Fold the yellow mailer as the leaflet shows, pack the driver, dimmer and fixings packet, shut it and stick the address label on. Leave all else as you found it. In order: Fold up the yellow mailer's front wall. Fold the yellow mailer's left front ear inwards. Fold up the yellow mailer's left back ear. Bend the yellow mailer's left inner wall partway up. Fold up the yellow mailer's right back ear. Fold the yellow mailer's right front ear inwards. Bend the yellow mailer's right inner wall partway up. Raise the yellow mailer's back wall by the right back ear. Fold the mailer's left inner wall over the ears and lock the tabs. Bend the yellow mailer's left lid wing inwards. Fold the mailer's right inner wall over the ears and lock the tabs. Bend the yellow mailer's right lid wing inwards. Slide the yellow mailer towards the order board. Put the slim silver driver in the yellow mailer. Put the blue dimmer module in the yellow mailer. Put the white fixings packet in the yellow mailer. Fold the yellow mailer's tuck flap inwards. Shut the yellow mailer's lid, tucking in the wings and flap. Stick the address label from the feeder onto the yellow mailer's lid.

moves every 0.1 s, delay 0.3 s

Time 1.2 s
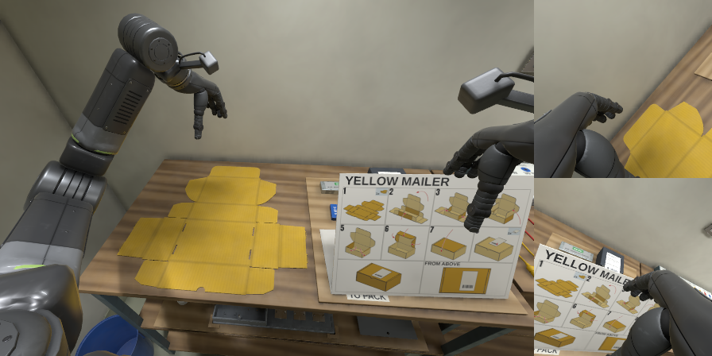C540 R575558314500600500536500593096t515488623i521606624m504606625r487607622l472604602e629544255 L465566384500600500464500407096t515512623i521394624m504394625r487393622l472396602e411570324 E522540

R500499498500500500500
hold
B499503503
B497511510
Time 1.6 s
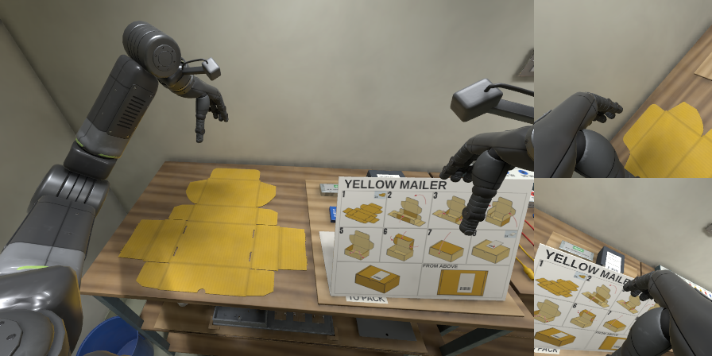C540 R575560314500600499536501593096t515488623i521606624m504606625r487607622l472604602e628546256 L466568384500600500464500407096t515512623i521394624m504394625r487393622l472396602e412571324 E522540

R499498499 B494523520
B491536531
B488546540
B485552547
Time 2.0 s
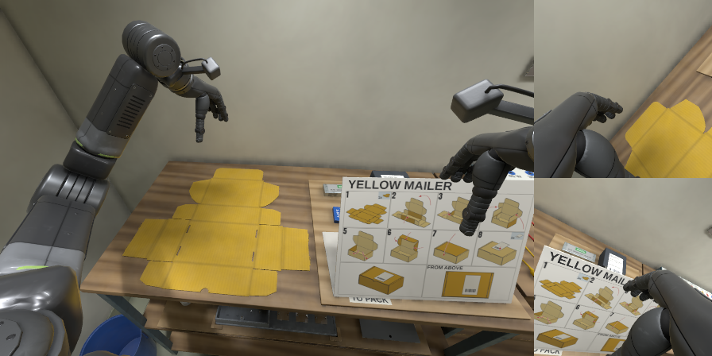C540 R575560314499600500536500593096t515488623i521606624m504606625r487607622l472604602e627546256 L465567384500600500464500407096t515512623i521394624m504394625r487393622l472396602e410571324 E522540

B484555549
B483557551
B484555549
B486550544
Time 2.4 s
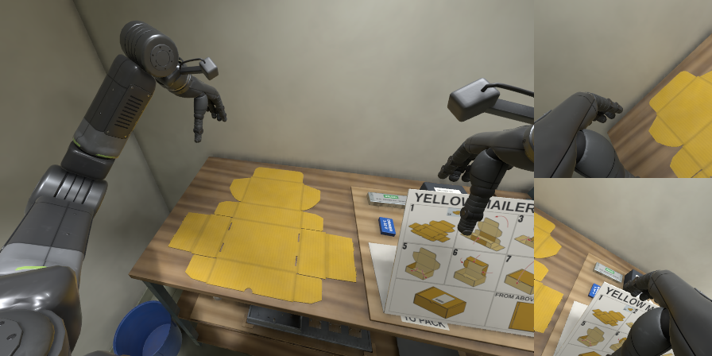C540 R574560314500600500536500593096t515488623i521606624m504606625r487607622l472604602e628546256 L465568384500600500465500406096t515512623i521394624m504394625r487393622l472396602e411571323 E522540

B488542537
B491533529
B495521520
B498509509
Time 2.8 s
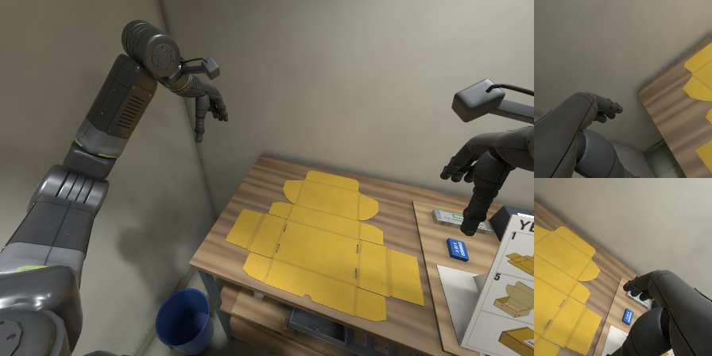C540 R575560314500600500536500593096t515488623i521606624m504606625r487607622l472604602e632546254 L466567384500600500464500407096t515512623i521394624m504394625r487393622l472396602e417571325 E522540

hold
hold
hold
hold
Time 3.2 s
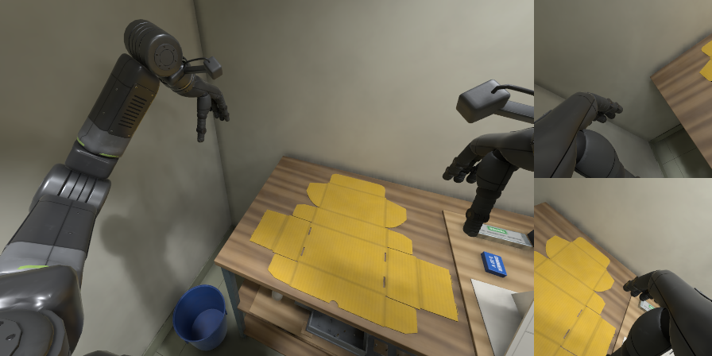C540 R576560314500600500536500593096t515488623i521606624m504606625r487607622l472604602e631546255 L467567384501600500464500407096t515512623i521394624m504394625r487393622l472396602e414571324 E522540

hold
hold
hold
hold
